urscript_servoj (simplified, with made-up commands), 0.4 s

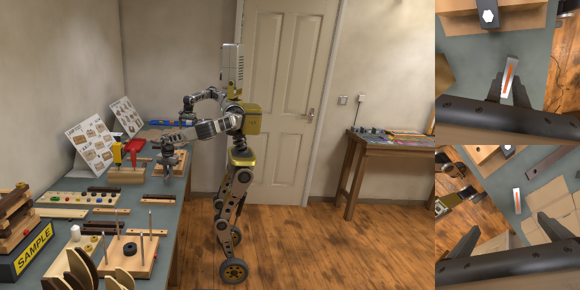R joints 100 73 -103 129 -90 85 -12, 333 -272 152, 0 0 -100, 93 -37 0, 110. L joints 97 59 -119 106 86 -66 -62, 412 288 54, 0 0 -100, -94 34 0, 19. Torso joints 465. Base. Camera 241 1611 742, -7 -93 -35, -100 5 5
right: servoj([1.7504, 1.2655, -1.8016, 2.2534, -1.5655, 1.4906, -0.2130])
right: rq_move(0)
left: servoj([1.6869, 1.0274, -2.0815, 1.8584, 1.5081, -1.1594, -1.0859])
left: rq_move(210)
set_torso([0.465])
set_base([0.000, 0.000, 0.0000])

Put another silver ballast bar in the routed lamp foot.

left: servoj([1.8147, 0.9930, -2.0275, 1.9717, 1.5954, -1.2866, -0.9038])
left: rq_move(233)
